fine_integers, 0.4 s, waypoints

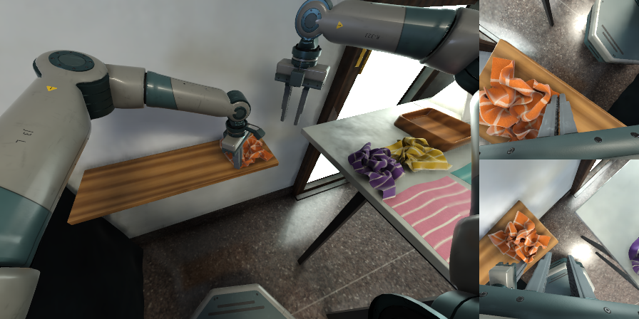R 609 -224 207, 0 0 -100, -59 -80 0, 33. L 596 -48 14, 3 -2 -100, -85 52 -3, 4. Base. Head -6 46. Camera 135 -9 523, 69 -7 -72, -10 -100 0
60911,-22419,20696,29807,-9822,-37,3340,59630,-4805,1427,-15218,27271,-449,413,0,0,0,-992,7987

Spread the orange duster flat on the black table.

61663,-21758,20246,30153,-8732,-62,3040,59467,-4454,2527,-15313,27167,-312,536,-1,3,-1,-998,7986
